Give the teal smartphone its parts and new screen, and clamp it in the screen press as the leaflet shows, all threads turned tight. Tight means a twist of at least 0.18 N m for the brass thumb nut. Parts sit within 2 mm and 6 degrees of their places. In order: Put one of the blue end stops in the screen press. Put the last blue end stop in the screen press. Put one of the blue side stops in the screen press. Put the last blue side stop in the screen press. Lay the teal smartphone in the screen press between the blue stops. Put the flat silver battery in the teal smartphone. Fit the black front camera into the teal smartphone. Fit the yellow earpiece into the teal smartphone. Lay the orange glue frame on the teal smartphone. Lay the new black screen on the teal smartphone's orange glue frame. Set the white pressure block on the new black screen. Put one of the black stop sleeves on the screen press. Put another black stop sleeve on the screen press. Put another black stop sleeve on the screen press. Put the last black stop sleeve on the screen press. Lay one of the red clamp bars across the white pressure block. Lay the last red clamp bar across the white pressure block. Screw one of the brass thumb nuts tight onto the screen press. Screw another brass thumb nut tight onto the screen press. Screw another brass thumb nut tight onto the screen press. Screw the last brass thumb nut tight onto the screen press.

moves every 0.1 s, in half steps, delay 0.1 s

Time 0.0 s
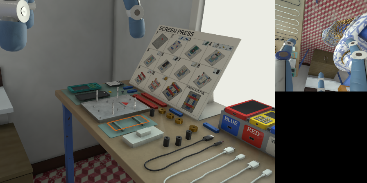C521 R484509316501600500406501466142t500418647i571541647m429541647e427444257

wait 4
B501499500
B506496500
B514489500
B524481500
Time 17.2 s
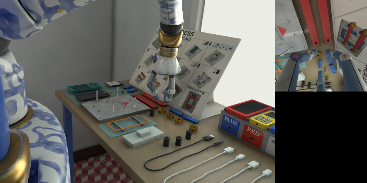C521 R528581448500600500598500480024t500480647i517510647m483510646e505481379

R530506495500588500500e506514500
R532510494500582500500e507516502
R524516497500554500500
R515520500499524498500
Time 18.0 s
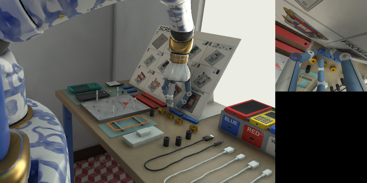C521 R537585447500600499558499418024t500480647i517510647m483510646e507486380

hold
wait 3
R500508500502500499500
R498518501
R498518499
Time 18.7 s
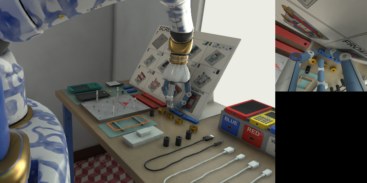C521 R537586447501600500558500419024t500480647i517510647m483510646e507486380

R498516501
R500512500
R500508500i502500500
R499506498
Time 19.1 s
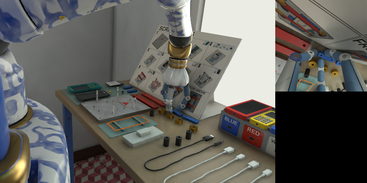C521 R536589447501600500558500419023t500480647i516510646m483510646e507488380

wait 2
Rt500505500i497498500m504498500
hold
Rt500505500i496498500
Rt500505500i496498500m504498500
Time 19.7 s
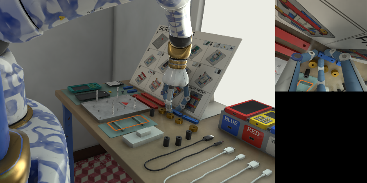C521 R536589447501600501558500419019t500483647i516509646m485508646e508488380

Rt500502499i498499499m502499499
Rt500505498i494497497m506497497
R500504500t500505497i493496496m507496496
hold
hold
Ri494497497
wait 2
R500498500
R500492500
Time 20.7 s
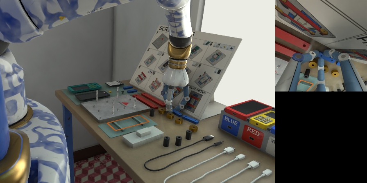C521 R536589447501600500558500419016t500485646i514508646m487507646e508488380

R500488500
R500486500
R500484500
R500486500
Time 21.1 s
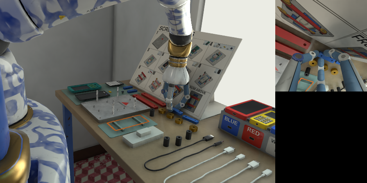C521 R536587447501600500558500419015t500485646i514508646m487507646e507487380

hold
hold
hold
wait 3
R494488502
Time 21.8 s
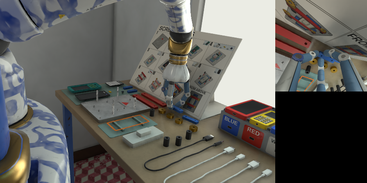C521 R536586447501600500558500419015t500485646i514508646m487507646e507486379

R483478505
R455480516
R428488526
R413492531500502500500
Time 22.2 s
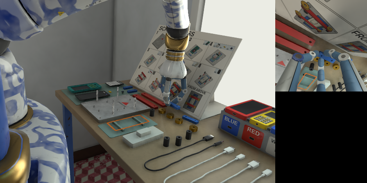C521 R532583448501600500558500419015t500485646i514508646m487507646e505483380

R409492532
R409494532500502500500
R411494531
R420496526
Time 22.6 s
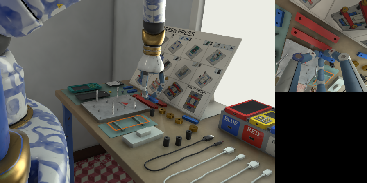C521 R513581455501600501557500418015t500485646i514508646m487507646e500477385

R436500522
R460510514
R483516505
R496512501
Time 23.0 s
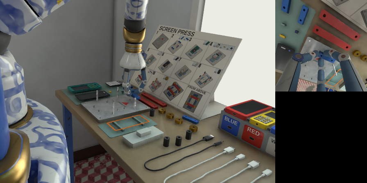C521 R499581460501600501557500418015t500485646i514508646m487507646e496474391

hold
hold
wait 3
Ri494498497m507498497
hold
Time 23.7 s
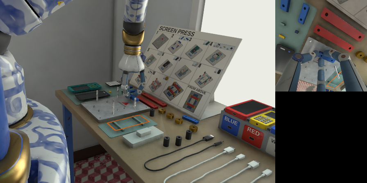C521 R498583460501600501557500418015t500485646i514508646m487507646e496475391

hold
R499500498505500503500
R501502498510500505500m507497497
R501506498
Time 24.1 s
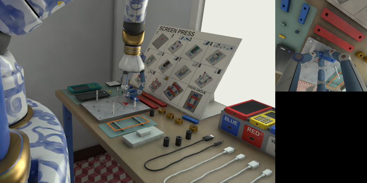C521 R498583460500600502557502418015t500485646i515508646m487508646e497475390

R500510500
R497514503495500497500
R499512502490500495500
R498508501492500494500
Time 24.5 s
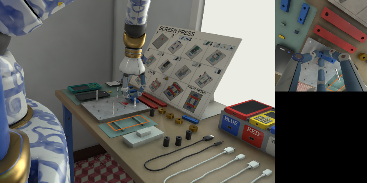C521 R498585460499600504557504418015t500485646i514508646m487508646e498476390

hold
hold
hold
Rt500503499i495498498m505497497
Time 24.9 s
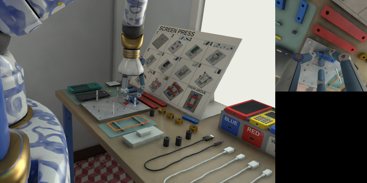C521 R498586460502600500557499418015t500485646i514508646m487508646e496476393

Rt500501499i498499499m502499499
Rt500499500i501500500m499500500
Rt500499500i501501500m499501500
Rt500498500i502501500m498501500
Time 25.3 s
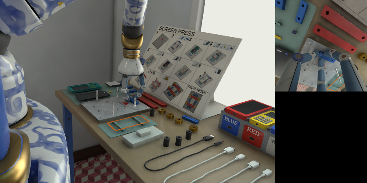C521 R498586460502600500557499418017t500484646i515509646m486508646e496476393

Rt500498500
Ri501501500m499501500
Rt500498500m498501500
R500498500t500498500
R500490500
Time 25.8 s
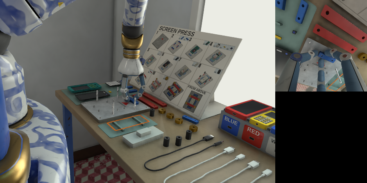C521 R498586460502600500557499418022t500481646i517510646m484510646e496476393

R500480500
R500478500
R500482500
R502490499
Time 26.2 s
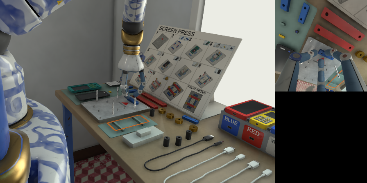C521 R498582460502600500557499418024t500480646i517510646m483510646e496475392

hold
hold
hold
R510488493498494501500t500493500i506503500m494503500
R526478482498484499500t500488500i510506500m489506500
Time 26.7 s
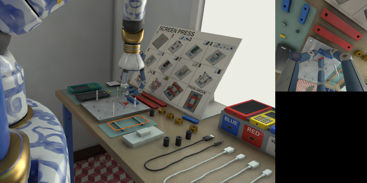C521 R498582460502600500557499418024t500480646i517510646m483510646e496474391

R550482466496462495500t500484500i514508500m486508500
R568492454493440492500t500483500i516509500m484509500
R571498451491428490500t500486500i513508500m487507500
R564500455493424490500m492505500
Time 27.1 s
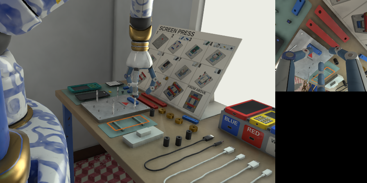C521 R508578453505600498577495436056t500463646i531518646m469518646e498473385

R560500457494422487500
R558498457496420487500
R556498458498420486500
R556498458498422486500
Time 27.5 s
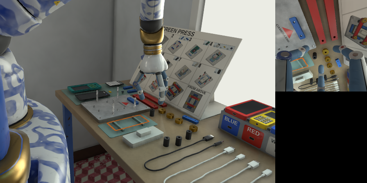C521 R522578444515599500598485489074t500455646i538523646m461522646e502473375

R562498456500422485500
R565498453502422487500
R570500447505428490500
R570502449506438492500
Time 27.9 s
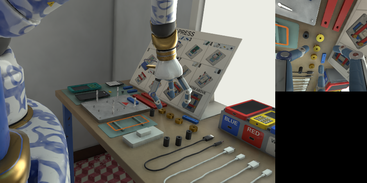C521 R535578434522597511586475545074t500455646i539523646m461522646e504474360

R550512464503460495500
R526518482501482498500
R509514495
hold
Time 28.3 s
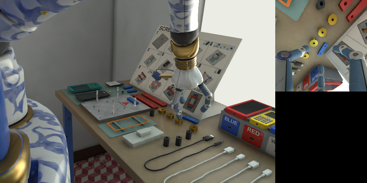C521 R545580427521596520567471568074t500455646i539523646m461522646e507479348

hold
hold
R500500500t500502501i502501500m498501500
Rt500503501
Rt500505500
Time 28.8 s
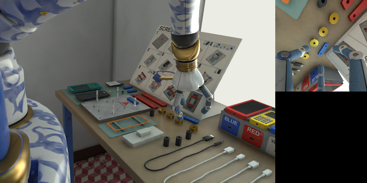C521 R546581427521596521567470568074t500455647i539523646m461523646e507480348

Rt500508498
Rt500508498
Rt500507498
Rt500507498
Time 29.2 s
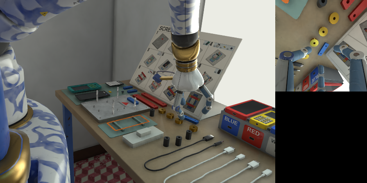C521 R546581427521596520567470568071t500464645i540524646m460523646e507480348

Rt500507498
Rt500507497
Rt500507497
Rt500507497
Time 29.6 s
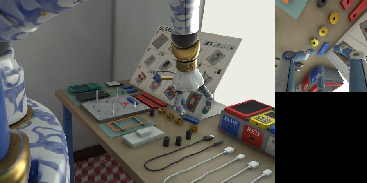C521 R546581427521596520567470568065t500472643i540524646m460523646e507480348

Rt500506497
Rt500501501
Rt500503500
hold
Rt500505498
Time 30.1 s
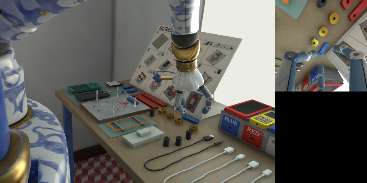C521 R546581427521596520567470568060t500479641i540524646m460523646e507480348

Rt500506497
hold
Rt500505498
Rt500504498
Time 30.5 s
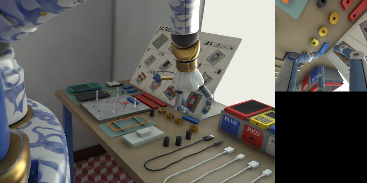C521 R546581427521596520567470568056t500486638i540524646m460523646e507480348

Rt500504499
Rt500504499
Rt500504499
Rt500504498
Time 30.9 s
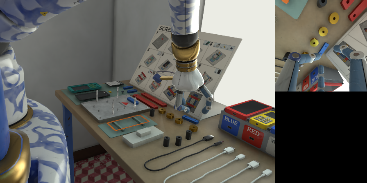C521 R546581427521596520567470568053t500491636i540524646m460523646e507480348

Rt500504498
Rt500501501
Rt500503500
hold
Rt500505497
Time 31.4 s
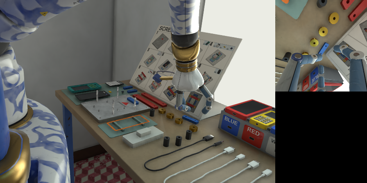C521 R546581427521596520567470568049t500496635i540524646m460523646e507480348

Rt500505497
Rt500505497
Rt500504497
Rt500504498
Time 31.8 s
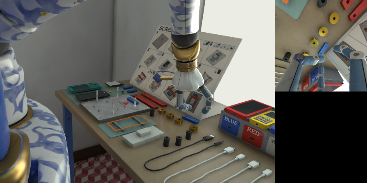C521 R546581427521596520567470568048t500502632i540524646m460523646e507480348

Rt500504498
Rt500505495
Rt500504497
Rt500504497
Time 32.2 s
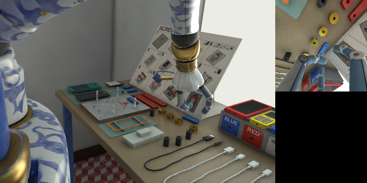C521 R546581427521596520567470568051t500507627i540524646m460523646e507480348

Rt500504496
Rt500504496
Rt500504496
Rt500504496
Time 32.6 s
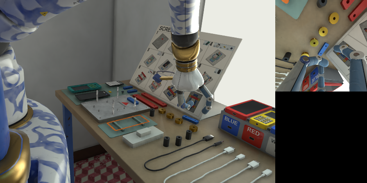C521 R546581427521596520567470568055t500512623i540524646m460523646e507480348

Rt500504496
Rt500504496
Rt500504496
Rt500504496
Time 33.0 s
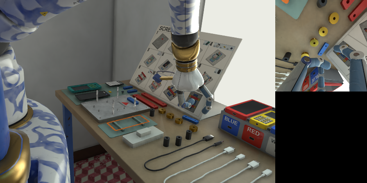C521 R546581427521596520567470568058t500517618i540524646m460523646e507480348

Rt500504496
Rt500504496
Rt500503496
Rt500503496
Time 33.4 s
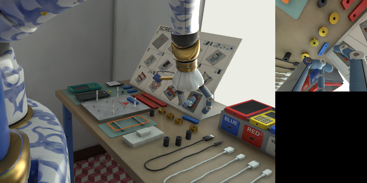C521 R546581427521596520567470568061t500522613i540524646m460523646e507480348

Rt500503496
Rt500503495
R500502500
R499516498505500494500
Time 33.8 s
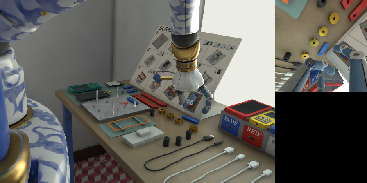C521 R546581427521596520567470568064t500526608i540524646m460523646e507480348

R498530499511500488500t500500498
R498538499515500487500
R498540499515500487500t500500498
R496532499t500500498
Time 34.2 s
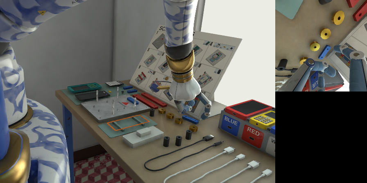C521 R546587427528592528564460565064t500526605i540524646m460523646e507480347

R496522501t500500498
R500512500t500500497
hold
Rt500500497
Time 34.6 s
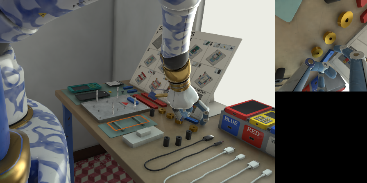C521 R545591427530591530563458565064t500527602i540524646m460523646e508482348

Rt500500497
Rt500501498i494497500m506496500
Ri495497501
Rt500501501i495497501
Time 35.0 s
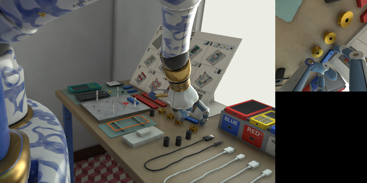C521 R545591427530591530563458565061t500527599i538522646m462522646e508482348

Rt500500502i495496501m505497501
Rt500500502i494495500m505497500
Rt500500502m506497500
Rt500501502m507497499
Rm508497499
Rm508497498
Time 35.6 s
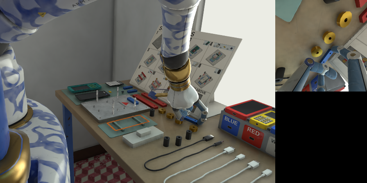C521 R545591427530590530563457565056t500528602i536520647m467519647e508482347

Rm509496498
hold
Rm509497498
R498504501500498500500
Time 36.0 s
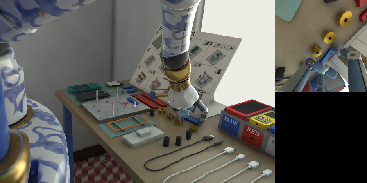C521 R545591427530590530563457564055t500529602i536520648m468518647e508482347

Rm509498498
hold
R500502500
R500498500
R500492500
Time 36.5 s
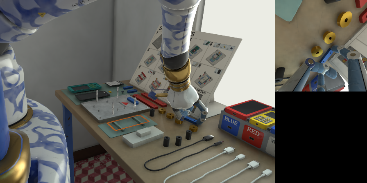C521 R545591427530590531563457565055t500529603i536520648m469518646e508482347

R498478501
R498464499
R496464493495490504500i493499499
R495474489490478509500
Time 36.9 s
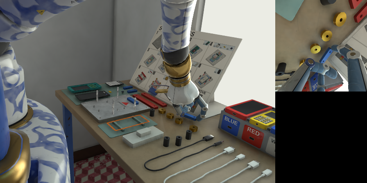C521 R545587427530590531563457565054t500529602i538518648m470517646e506479346

R496482489487468512500m508499498
R496488489483460513500
R496492489479454513500
R499496490478452511500
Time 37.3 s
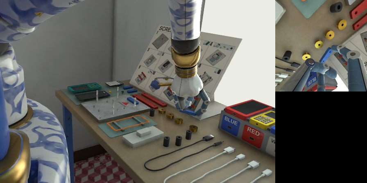C521 R544582424517595527550468581054t500529603i538518648m470517646e507481342

R500496492478454509500
R500496494477454507500
R501496496476454505500
R501496496475454501500
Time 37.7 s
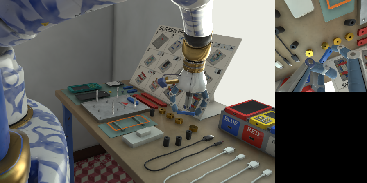C521 R544582422503599514520486597054t500529602i538518648m470517646e510487345

R501496498475456499500
R501496498475456499500
R499496498476456497500
R499496498477456492500
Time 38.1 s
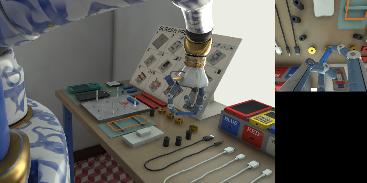C521 R544581420501600496487504599054t500529602i538518648m470517646e511489353

R498496501476456491500
R498496501476456491500
R498498501478456488500
R496498501479454487500
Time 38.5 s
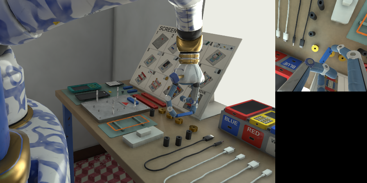C521 R544580420510598481456522587054t500529603i538518648m470517646e511487361

R494496502481454485500
R494498500482456482500
R492498500484456482500
R492498500484456482500
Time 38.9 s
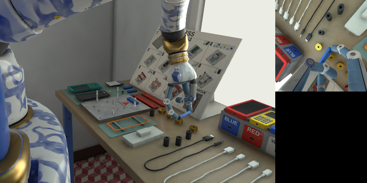C521 R544579420529592473433539564054t500529602i538518648m470517646e509483366

R493498498485456479500
R491498499489456478500
R489498497491456478500
R489498497491456478500
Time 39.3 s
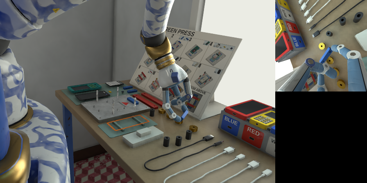C521 R542579420550584478424555534054t500529603i538518648m470517646e506478368

R491500497493456477500
R490498495495456476500
R487498491499456475500
R487500491501454477500e502500472
